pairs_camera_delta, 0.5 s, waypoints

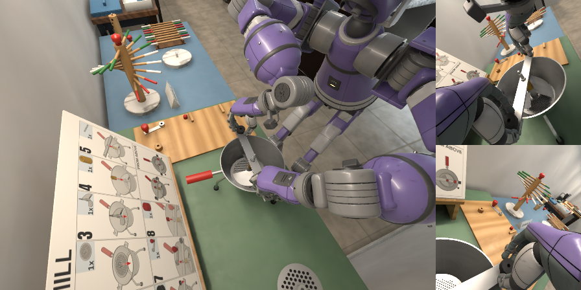R 72 -50 627, 0 56 83, -80 -50 34, 26, tips 15 26 124, 24 65 125, 6 67 125, -10 43 56. L 132 121 511, 0 56 83, 80 49 -34, 27, tips 15 -25 124, 23 -67 125, 6 -67 125, -10 -44 55. Base. Camera 1448, 0 -56 -83

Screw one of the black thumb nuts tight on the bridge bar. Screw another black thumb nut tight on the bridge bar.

R: position x=+1 y=-1 z=-1 rotation rx=+0.1 ry=-31.4 rz=-46.2 grip=+5 thumb thumb_x=+0 thumb_y=-1 thumb_z=+0 index index_x=+0 index_y=+4 index_z=+0 middle middle_x=+0 middle_y=+2 middle_z=+0 ring ring_x=+0 ring_y=-3 ring_z=+9 | L: position x=+1 y=-1 z=+0 rotation rx=+0.2 ry=-31.5 rz=-46.0 grip=+4 thumb thumb_x=+0 thumb_y=+1 thumb_z=+0 index index_x=+0 index_y=-3 index_z=+0 middle middle_x=+0 middle_y=-3 middle_z=+0 ring ring_x=+0 ring_y=+3 ring_z=+10 | base forward=+0 left=+0 turn_left=+0.0
